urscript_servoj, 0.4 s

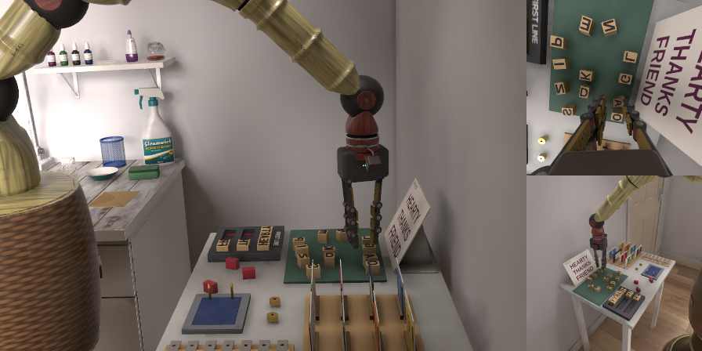R joints 14 44 23 68 0 45 -95, 715 -166 73, -1 0 -100, 99 -15 -1, 30. Torso joints 238. Base. Camera 178 -1300 550, 27 92 -27, 95 -30 -6
servoj([0.2403, 0.7713, 0.4011, 1.1823, 0.0041, 0.7869, -1.6589])
rq_move(198)
set_torso([0.238])
set_base([0.000, 0.000, 0.0000])

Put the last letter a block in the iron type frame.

servoj([0.2487, 0.8062, 0.3920, 1.1488, 0.0062, 0.7872, -1.6774])
set_base([0.000, 0.000, 0.0001])
